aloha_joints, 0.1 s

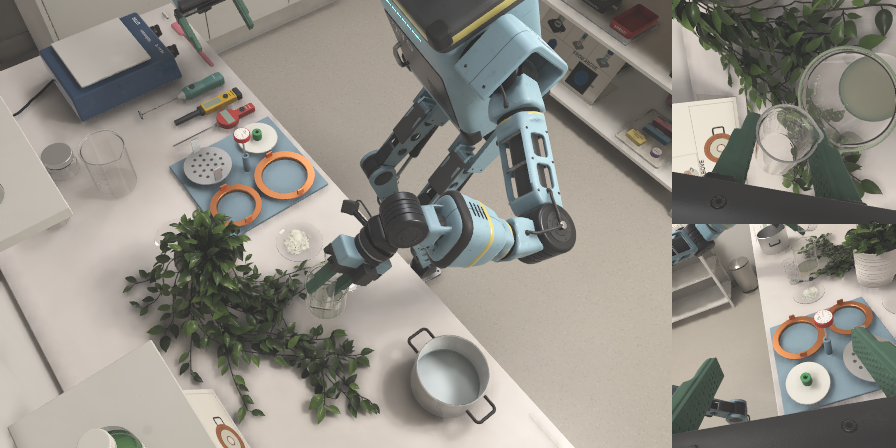R joints 93 31 -34 86 -65 87 -39, 534 -103 1157, -12 89 -44, 99 9 -8, 110. L joints 66 68 -20 102 -112 75 -81, 578 465 1036, 65 -8 -76, -74 16 -65, 41. Torso joints 421. Camera 815 905 2022, -27 -47 -84, -89 45 4
[1.156, 1.178, -0.356, 1.785, -1.962, 1.317, -1.413, 0.37, 1.625, 0.542, -0.602, 1.498, -1.138, 1.525, -0.673, 1.00, 0.421]

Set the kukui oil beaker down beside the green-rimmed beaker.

[1.198, 1.156, -0.359, 1.758, -1.961, 1.395, -1.278, 0.28, 1.624, 0.542, -0.601, 1.498, -1.137, 1.525, -0.673, 1.00, 0.421]
